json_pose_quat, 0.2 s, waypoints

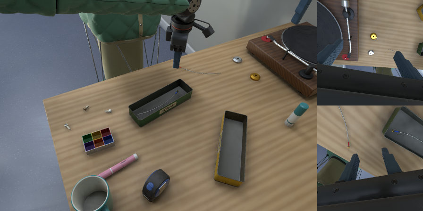R 503 90 92, 0 0 -100, 86 -51 0, 50. L 645 422 278, 0 0 -100, 0 -100 0, 110. Camera 1044 -185 576, -59 23 -78, 33 94 3
{"right": {"position": [0.503, 0.090, 0.092], "rotation": [0.000, 0.869, 0.496, 0.000], "gripper": 0.050}, "left": {"position": [0.645, 0.422, 0.278], "rotation": [0.000, 1.000, 0.000, -0.001], "gripper": 0.110}}

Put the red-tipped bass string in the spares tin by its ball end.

{"right": {"position": [0.480, 0.110, 0.093], "rotation": [0.001, 0.907, 0.422, -0.001]}, "left": {"rotation": [0.000, 1.000, 0.000, 0.000]}}
